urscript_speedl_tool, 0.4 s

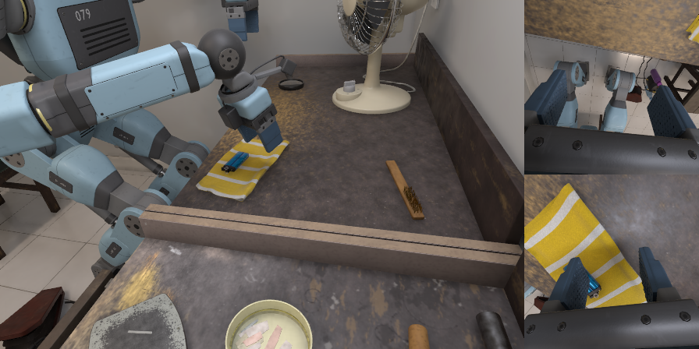R -23 285 568, 29 94 15, 61 -6 -79, 59. L -53 146 875, 0 100 0, -25 0 -97, 94. Camera 357, -4 55 84, 100 8 0

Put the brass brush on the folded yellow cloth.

speedl(in_tool([0.094, 0.167, 0.045, -0.61, 0.10, 1.31]), a=5) # right
rq_move(57) # right
speedl(in_tool([0.000, 0.000, 0.000, 0.00, 0.00, 0.00]), a=5) # left
rq_move(0) # left
